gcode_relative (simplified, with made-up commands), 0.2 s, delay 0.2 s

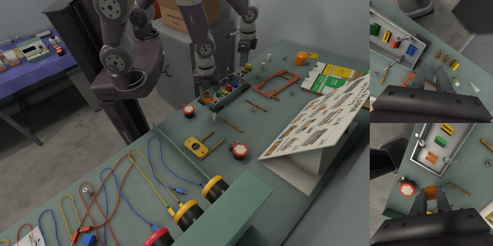R 353 -179 105, 0 -1 -100, 99 -11 0, 26. L 540 64 101, 0 1 -100, 42 91 1, 27. Base. Camera 351 -757 618, -13 64 -75, 99 4 -13

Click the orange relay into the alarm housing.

T1 G91 G1 X7.1 Y22.9 Z-7.7 A0.0 B-0.2 C15.5 S0.0
T2 G91 G1 X0.1 Y0.4 Z-0.1
